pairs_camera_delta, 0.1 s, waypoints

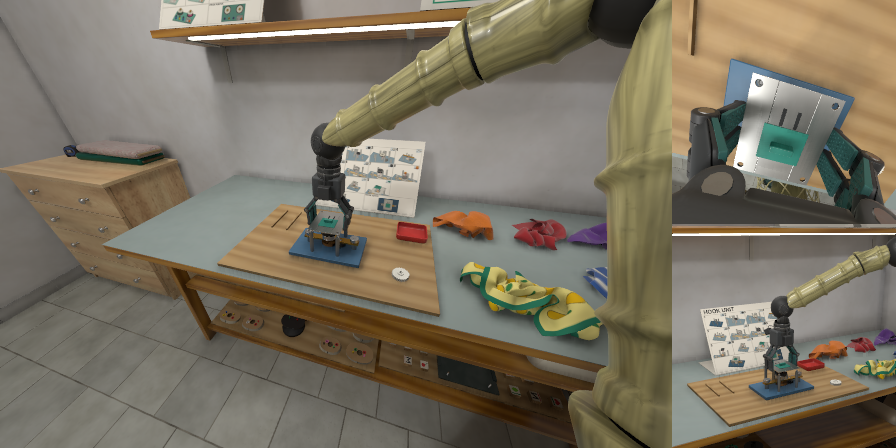R -20 -7 673, -1 85 53, 96 15 -23, 95. Base. Head -7 32. Camera 466, 0 -84 -54

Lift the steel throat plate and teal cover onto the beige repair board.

position x=-28 y=-18 z=+21 rotation rx=+0.4 ry=+0.4 rz=+0.1 grip=-8 | base forward=+1 left=+0 turn_left=+0.1 | head pan=+0.2 tilt=+0.0
